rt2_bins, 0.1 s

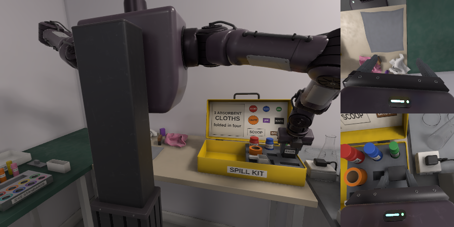R 316 -531 100, 53 -4 -85, -8 -100 0, 43. L 419 311 312, 0 0 -100, 26 97 0, 110. Base. Camera -508 -256 450, 94 27 -22, 27 -96 -5

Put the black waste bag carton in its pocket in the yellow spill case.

0 128 127 128 128 128 128 126 128 128 128 128 128 128 0 128 128 128
